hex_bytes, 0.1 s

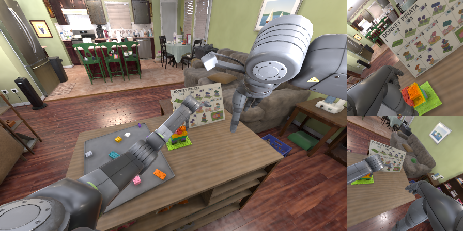R 185 234 314, 0 100 0, 43 0 90, 96, tips 15 -12 123, 21 106 124, 4 106 125, -13 107 122, -28 104 102. L 57 505 610, 0 100 0, 33 0 -94, 70, tips 15 11 123, 15 -105 124, 6 -43 74, -10 -41 66, -21 -40 59. Base. Camera 661, 0 59 81, 100 0 0

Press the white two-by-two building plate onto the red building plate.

8008008008008008000008008008008008008008008008008008008008008008007487AB7E77FE7FC8397C88017EA7DF800800800800800800800800800800800800800800800
